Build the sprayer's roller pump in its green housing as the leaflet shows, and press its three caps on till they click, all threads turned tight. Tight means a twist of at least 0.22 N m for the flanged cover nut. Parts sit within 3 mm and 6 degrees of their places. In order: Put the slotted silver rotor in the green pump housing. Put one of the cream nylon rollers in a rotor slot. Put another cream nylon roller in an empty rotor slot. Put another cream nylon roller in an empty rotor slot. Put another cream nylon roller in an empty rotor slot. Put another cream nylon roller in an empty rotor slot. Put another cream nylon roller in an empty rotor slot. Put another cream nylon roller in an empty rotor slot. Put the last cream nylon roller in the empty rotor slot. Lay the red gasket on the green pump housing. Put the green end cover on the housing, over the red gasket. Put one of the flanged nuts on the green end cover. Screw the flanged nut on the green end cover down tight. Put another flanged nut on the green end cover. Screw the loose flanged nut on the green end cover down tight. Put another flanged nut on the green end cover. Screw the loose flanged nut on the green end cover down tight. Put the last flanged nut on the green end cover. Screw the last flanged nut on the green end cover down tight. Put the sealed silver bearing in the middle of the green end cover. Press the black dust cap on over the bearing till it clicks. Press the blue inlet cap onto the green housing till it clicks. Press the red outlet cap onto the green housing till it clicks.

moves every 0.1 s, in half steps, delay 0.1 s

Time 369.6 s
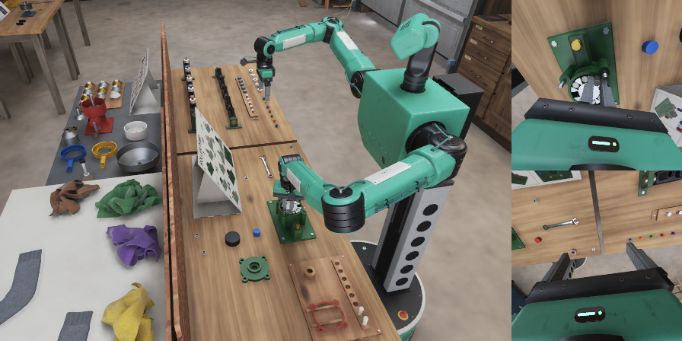C539 R512703640501600500477500597110e589647693 L533754506500600500402500518021e560670421

hold
hold
hold
L503476497
L505452493
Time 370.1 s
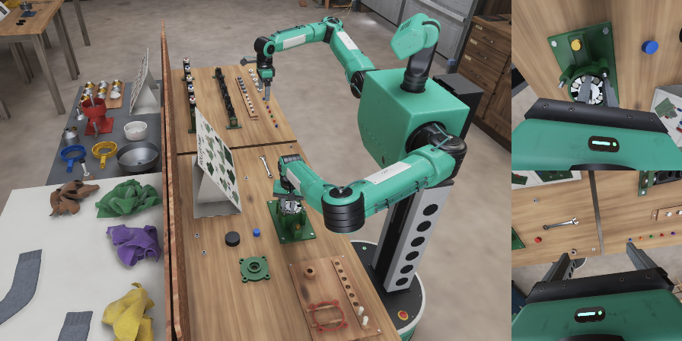C539 R512703640501600500477500597110e589647693 L533754506500600500402500518021e560669421

L519448469501504502500
L533460439500508500500e540466448
L545478419500510500500
L549496408500510500500
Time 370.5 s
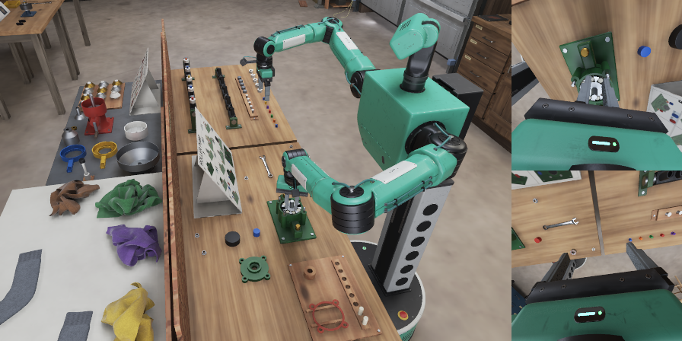C539 R512703640501600500477500597110e589647693 L537744497500600500402500522021e569662410

L552508405500512500500
L550512407500512500500
L550514407499510498500
L550516407499510498500e592504442
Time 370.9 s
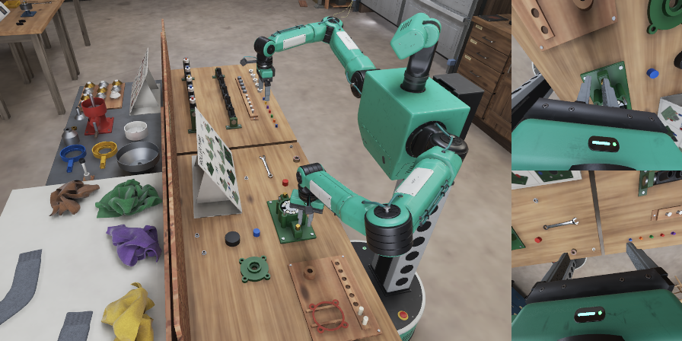C539 R512703640501600500477500597110e589647693 L548746476499600501405499530021e588664393

L552516405500510500500e602500444
L552514405500510500500
L552516405499510498500
L550518407499510498500
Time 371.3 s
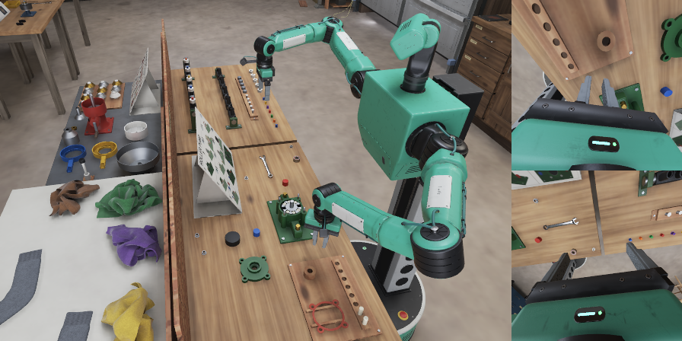C539 R512703640501600500477500597110e589647693 L561750453500600501408500539021e613665381

L550516407498510501500
L550516407498512501500
L551516408499512498500
L550516407499510498500
